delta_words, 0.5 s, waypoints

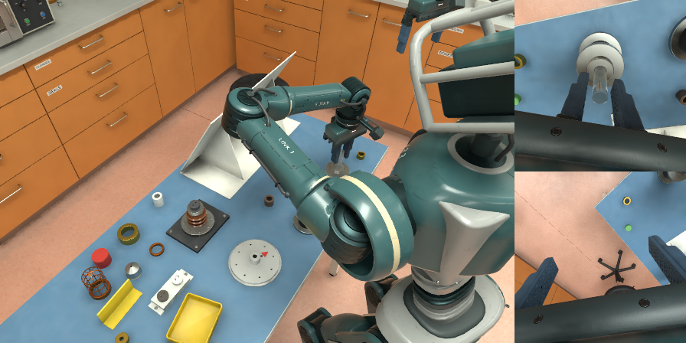R 418 491 934, 0 100 0, -88 0 -47, 110. L 230 744 774, 0 100 1, -84 0 -54, 28. Base. Camera 868, 0 72 69, 100 0 0

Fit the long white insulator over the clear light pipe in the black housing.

R right 0 L up 24 tipaway 0 open 6 B500500500
